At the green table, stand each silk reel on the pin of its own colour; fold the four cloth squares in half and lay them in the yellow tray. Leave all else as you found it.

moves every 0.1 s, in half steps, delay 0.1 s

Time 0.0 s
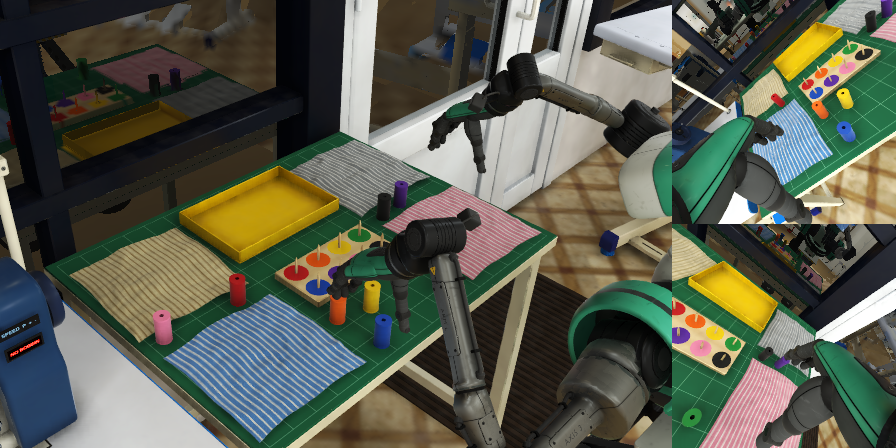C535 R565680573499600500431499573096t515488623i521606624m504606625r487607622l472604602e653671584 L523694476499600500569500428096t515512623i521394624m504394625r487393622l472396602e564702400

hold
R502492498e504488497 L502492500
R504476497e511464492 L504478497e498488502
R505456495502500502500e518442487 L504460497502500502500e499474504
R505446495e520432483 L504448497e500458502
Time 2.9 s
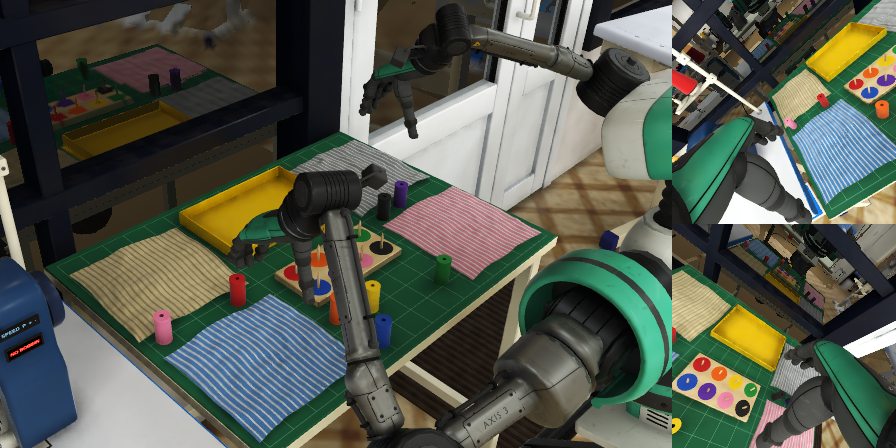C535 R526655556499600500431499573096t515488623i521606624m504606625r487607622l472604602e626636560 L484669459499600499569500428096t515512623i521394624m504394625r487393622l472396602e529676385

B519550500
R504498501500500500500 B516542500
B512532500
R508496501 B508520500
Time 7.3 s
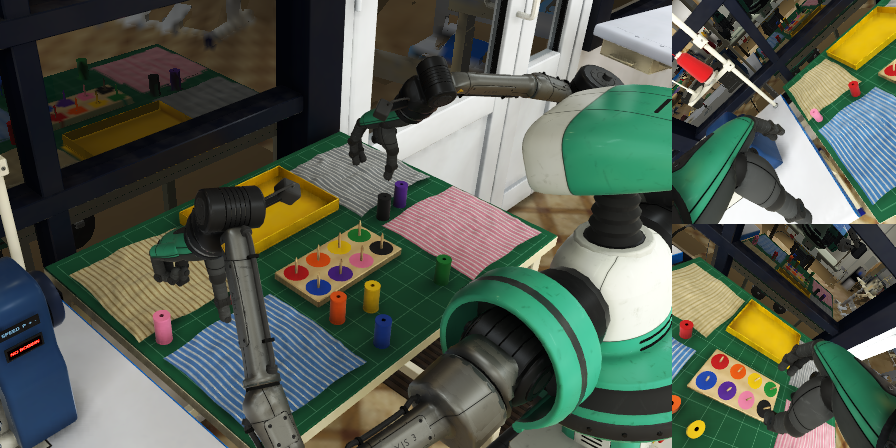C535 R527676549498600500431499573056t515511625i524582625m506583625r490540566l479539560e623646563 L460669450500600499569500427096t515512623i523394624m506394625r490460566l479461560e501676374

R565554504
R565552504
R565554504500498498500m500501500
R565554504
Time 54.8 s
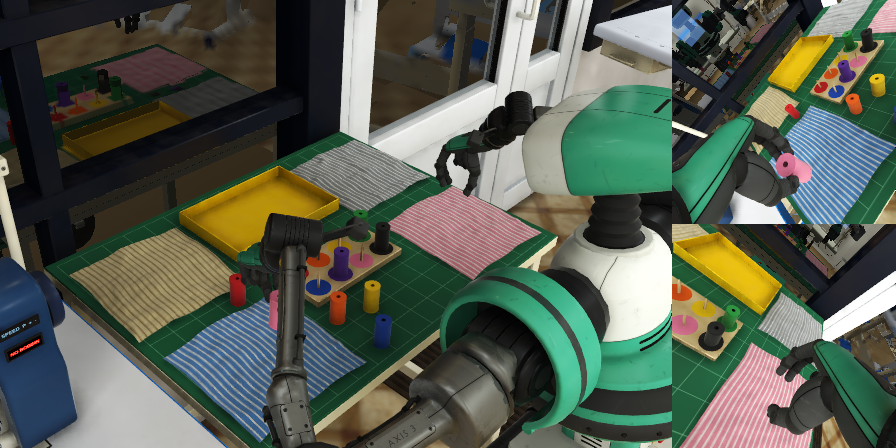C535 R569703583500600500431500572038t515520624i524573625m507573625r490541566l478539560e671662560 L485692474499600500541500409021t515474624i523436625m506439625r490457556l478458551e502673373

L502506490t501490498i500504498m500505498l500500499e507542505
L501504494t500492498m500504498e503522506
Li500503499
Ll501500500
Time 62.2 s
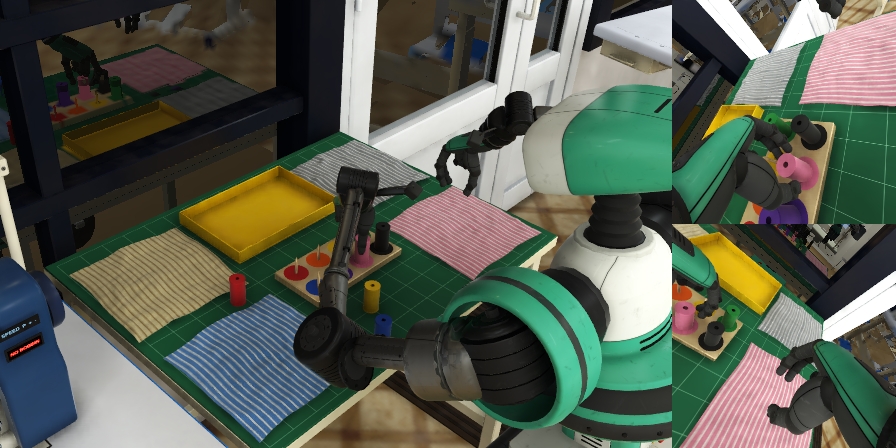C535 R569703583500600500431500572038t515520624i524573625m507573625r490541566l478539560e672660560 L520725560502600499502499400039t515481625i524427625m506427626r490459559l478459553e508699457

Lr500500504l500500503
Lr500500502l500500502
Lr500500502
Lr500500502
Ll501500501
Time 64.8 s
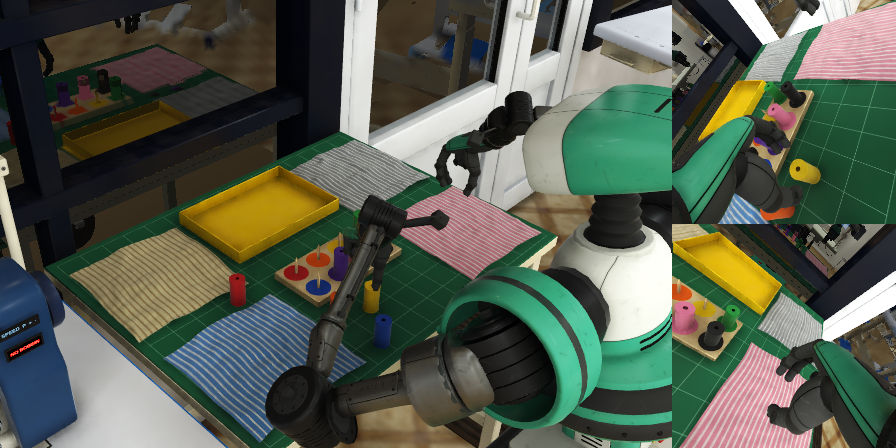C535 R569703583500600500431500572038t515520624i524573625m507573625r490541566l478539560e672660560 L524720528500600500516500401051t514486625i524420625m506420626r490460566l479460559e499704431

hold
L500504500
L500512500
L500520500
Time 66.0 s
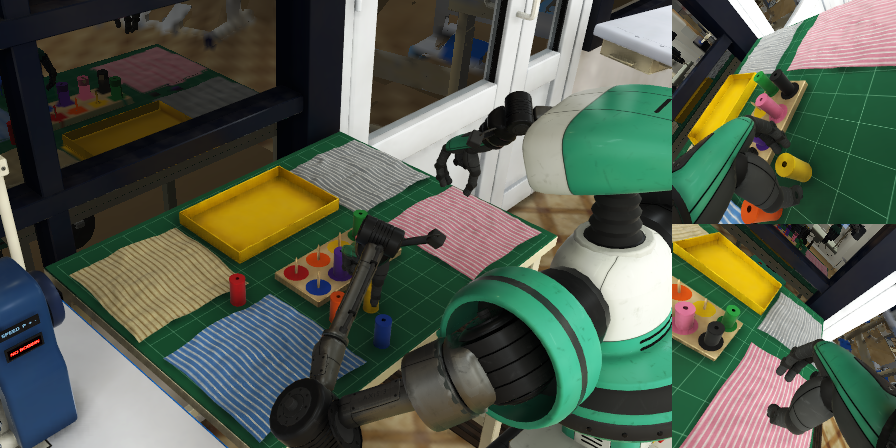C535 R569703583500600500431500572038t515520624i524573625m507573625r490541566l478539560e672660560 L524729528500600500516500401051t514486625i524420625m506420626r490460566l479460559e501707428

hold
Lt501495500i500503500m500503500
Lt501493500i500505500m500505500
Li500505500m500505500
Lt500495500i500505500m500505500
Lt500496500i500505500m500505500
Lt500496500i500505500m500506500
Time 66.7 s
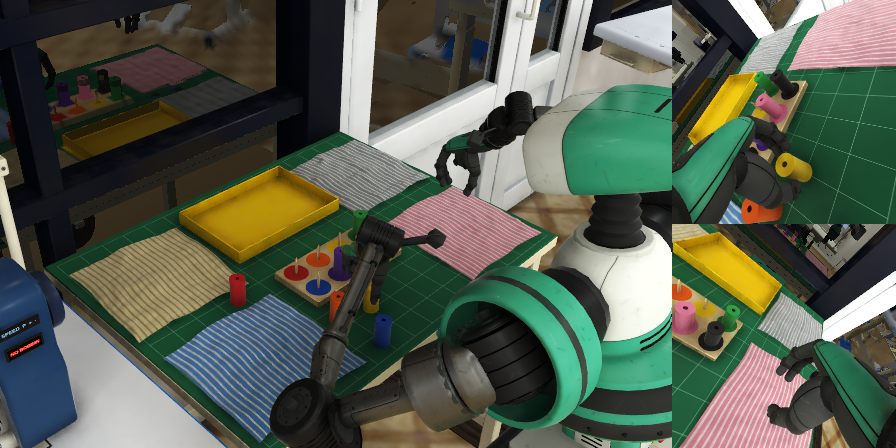C535 R569703583500600500431500572038t515520624i524573625m507573625r490541566l478539560e672660560 L524729528500600500516500401038t515479625i524426625m506425626r490460566l479460559e501707428

Lt500496500i500505500m500506500
Lt500495500i500505500m500506500
Lt500495500i500505500m500506500
Lt500495500i500505500m501506500
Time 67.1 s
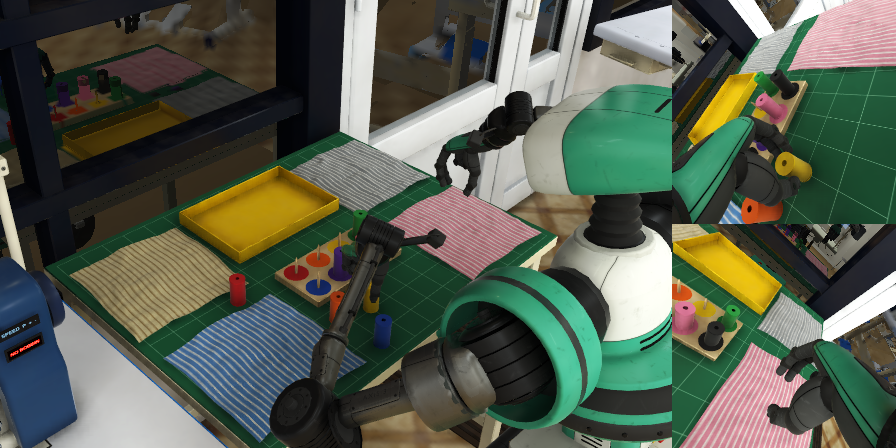C535 R569703583500600500431500572038t515520624i524573625m507573625r490541566l478539560e672660560 L524729528500600500516500401027t515475625i524432625m506433626r490460566l479460559e501707428

Lt500500499i500499500m501503500
Lt500494498i499501499m500502498r500500499
Lt500489497i499503499m499503498r500500497l500500498
Lt500491498m500502498
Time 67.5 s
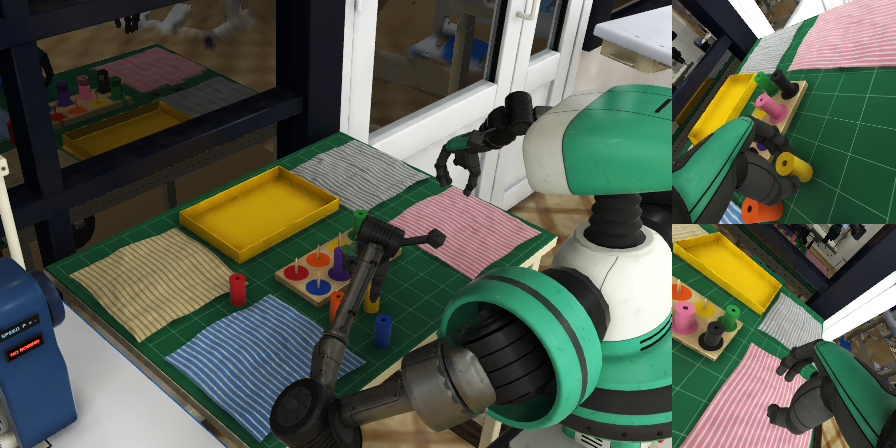C535 R569703583500600500431500572038t515520624i524573625m507573625r490541566l478539560e672660560 L524729528500600500516500401024t516474624i524434625m507436626r490460566l479460559e501707428

Lm500503499r500500497l500500497
Li500505499m500504499r500500497
Lr500500497l501499498
Lr500500497l501499498
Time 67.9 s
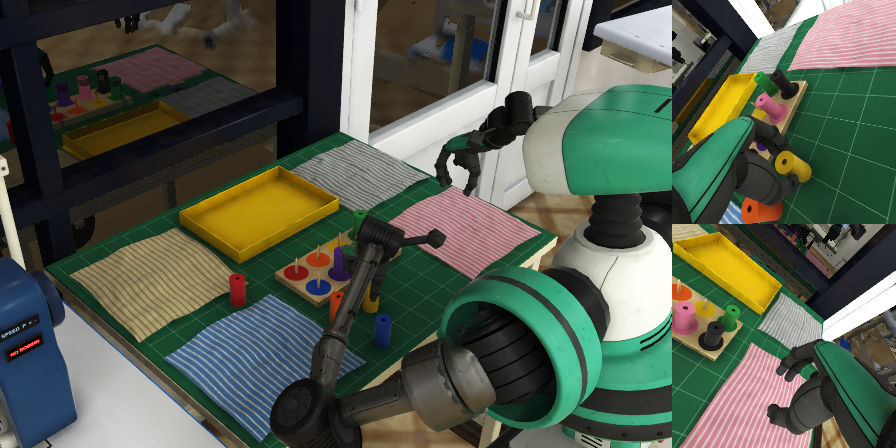C535 R569703583500600500431500572038t515520624i524573625m507573625r490541566l478539560e672660560 L524729528500600500516500401022t515472624i524434625m506436625r490460562l479460556e501707428

hold
Lt500492498i499504499r500499497l500500498
L500492498
L500480498
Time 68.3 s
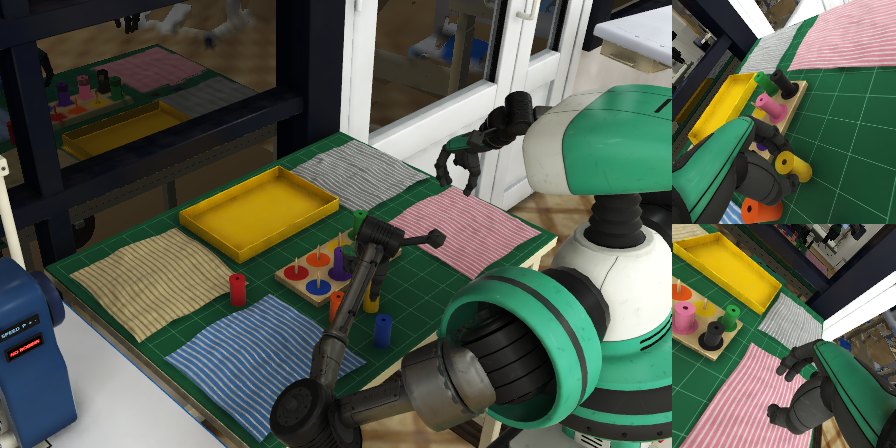C535 R569703583500600500431500572038t515520624i524573625m507573625r490541566l478539560e672660560 L524729528500600500516500401022t515472624i524434625m506436625r490459559l479459553e501707428

L500466500r500499499l500499499
L500454500
L500438500e487474524
L500428502r499499499l500500499
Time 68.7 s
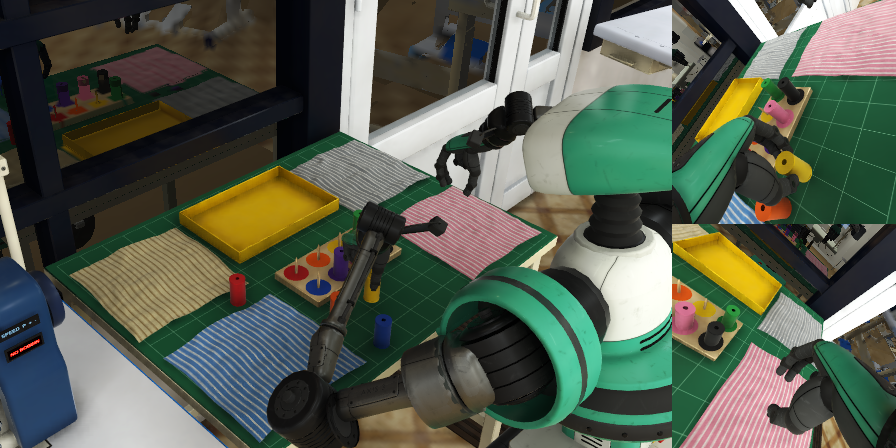C535 R569703583500600500431500572038t515520624i524573625m507573625r490541566l478539560e672660560 L524721528500600500516500401022t515472624i524434625m506436625r490458557l478459552e500705430

L497434508
L493444521
L484466543500504500500
L477486560502506500500
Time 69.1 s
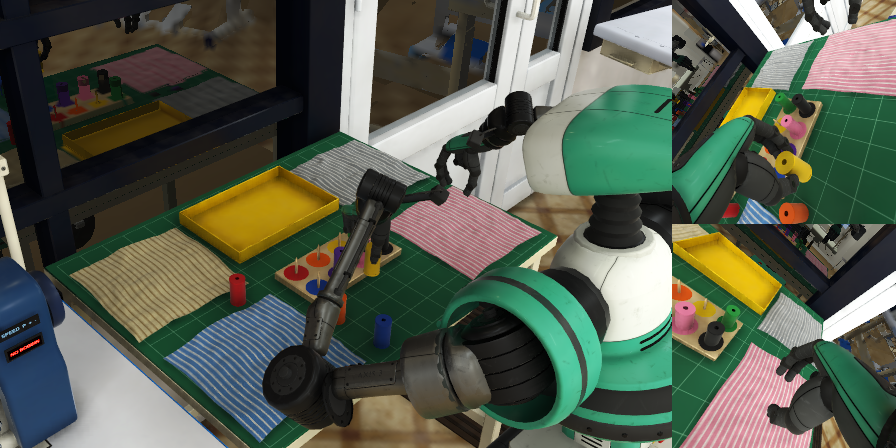C535 R569703582500600500431500572038t515520624i524573625m507573625r490541566l478539560e672660560 L523708531500600500516500401022t515472624i524434625m506436625r490458557l478459551e498700437

L474498569504506499500t501491498m500504498
L474500573504508499500t501490498i499505499m500505498
L474500573504508501500t501489498r500499499
L472500573504506501500i499506498
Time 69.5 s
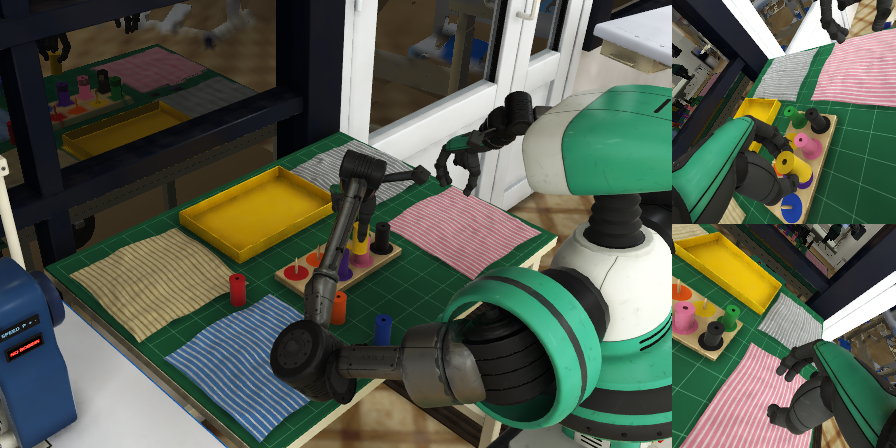C535 R569703583500600500431500572038t515520624i524573625m507573625r490541566l478539560e672660560 L516707548501600501510501400022t516472624i524434625m506436625r490457556l478459551e501695449

L472500573506506499500
L472500573506506499500
L474504569504506501500
L479510562504506501500
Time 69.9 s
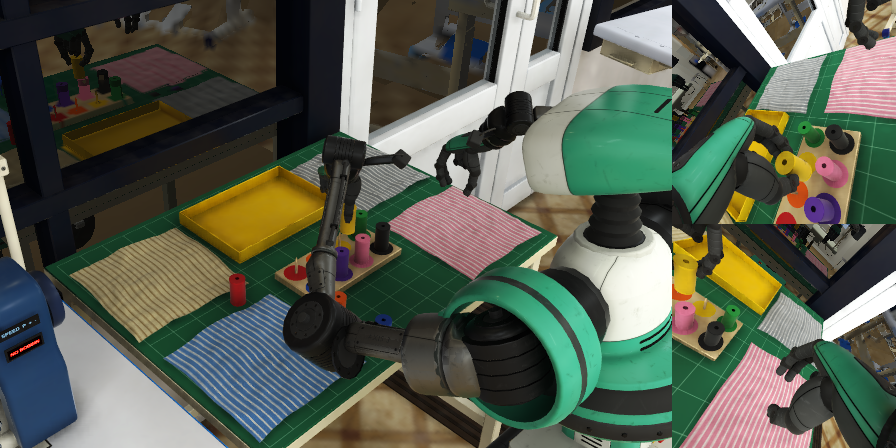C535 R569703583500600500431500572038t515520624i524573625m507573625r490541566l478539560e672660560 L511707562502600503506503400022t516472625i523434625m506436625r490457556l478459551e504692457

L484520543
L489530522
L495530509t500490497i500505499
L500522502502500500500t500492498i500504499m500503499
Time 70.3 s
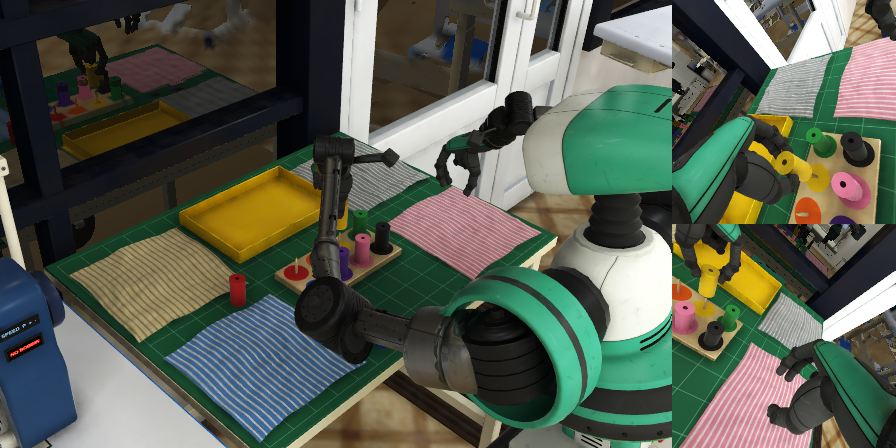C535 R569703583500600500431500572038t515520624i524573625m507573625r490541566l478539560e672660560 L508712570501600504503504400022t516472625i524434625m506436625r490457556l478459551e508690463

hold
hold
L500500500
hold
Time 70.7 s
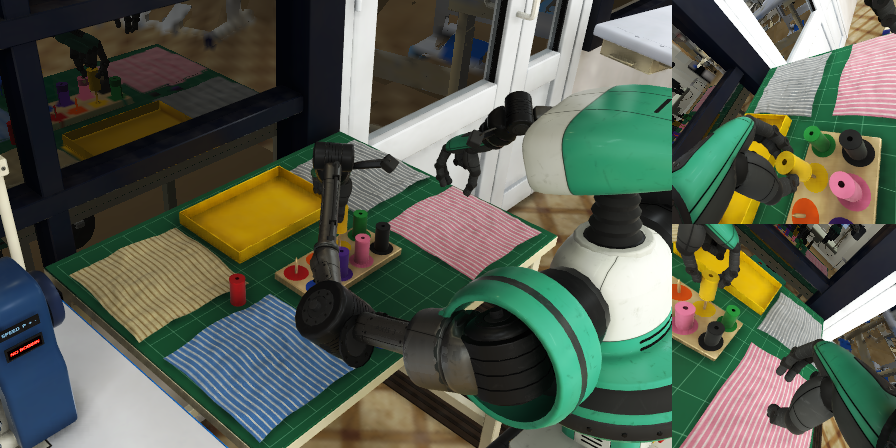C535 R569703583500600500431500572038t515520624i524573625m507573625r490541566l478539560e672660560 L508714570501600505503505400022t516472624i524434625m506436625r490457556l478459551e508691463

hold
L502498500498502500500
L502498502
L500500502498502500500
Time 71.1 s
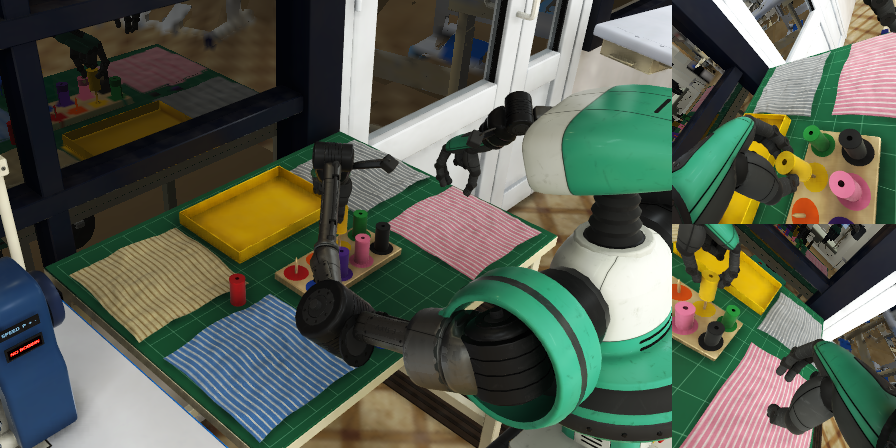C535 R569703583500600500431500572038t515520624i524573625m507573625r490541566l478539560e672660560 L508714570501600504502504400022t516472624i524434625m506436625r490457556l478459551e508691463

L500502500
L500506500
L500508500
L500510498
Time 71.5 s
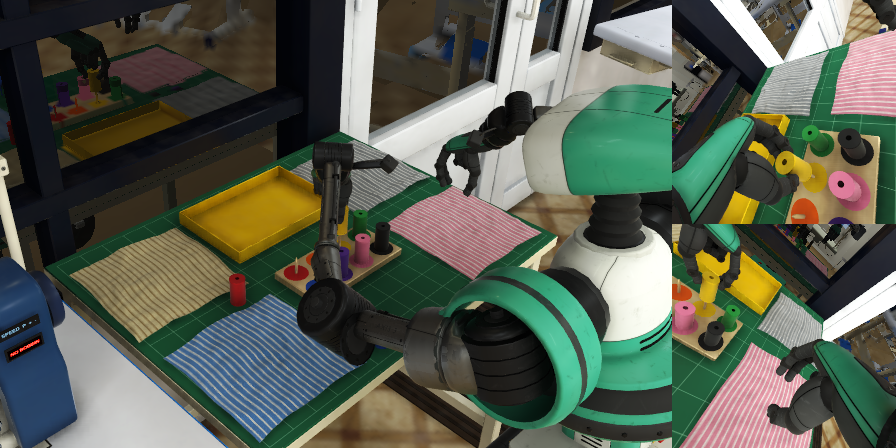C535 R569703583500600500431500572038t515520624i524573625m507573625r490541566l478539560e672660560 L508715570501600504502504400022t516472624i524434625m506436625r490457556l478459551e509691464

L500512498
L500514500
L500516500
L500516500
